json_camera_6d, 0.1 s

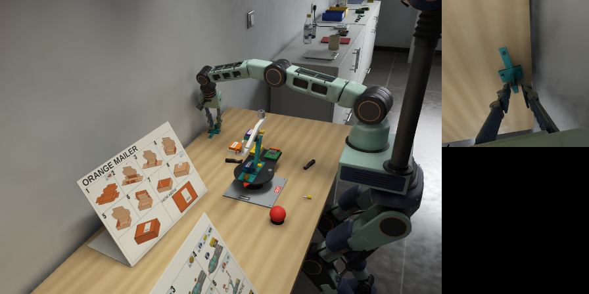R -26 -116 1850, 13 69 71, -94 -13 31, 29. Base. Camera 865, -4 -86 -50
{"arm": {"position": [-0.026, -0.116, 1.850], "rotation": [-0.307, 0.711, -0.633, -0.942, -0.133, 0.308], "gripper": 0.029}, "base": [0.000, 0.000, 0.000]}

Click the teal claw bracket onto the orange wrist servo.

{"arm": {"position": [-0.026, -0.116, 1.850], "rotation": [-0.307, 0.711, -0.633, -0.942, -0.133, 0.307], "gripper": 0.001}, "base": [0.000, 0.000, 0.000]}
